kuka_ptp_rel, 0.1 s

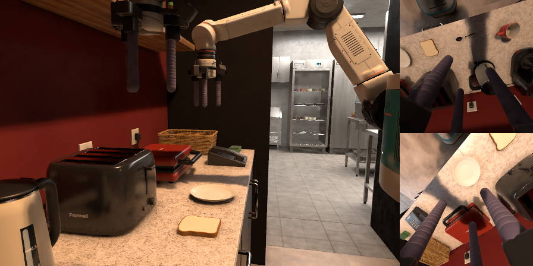R joints 154 7 3 78 145 91 150, 651 -279 344, -1 0 -100, -7 100 0, 78. L joints 153 14 15 71 13 -103 40, 654 272 395, 0 0 -100, 2 100 0, 76. Torso joints 777. Camera 446 765 382, 21 -97 -14, -98 -21 0

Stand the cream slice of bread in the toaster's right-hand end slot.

R: PTP_REL {A1 0.12, A2 1.67, A3 1.51, A4 1.49, A5 -1.60, A6 -0.36, A7 -5.89}
R: GRIP(55.9)
L: PTP_REL {A1 -0.11, A2 -0.67, A3 0.60, A4 1.51, A5 -0.62, A6 1.89, A7 -0.59}
L: GRIP(36.1)
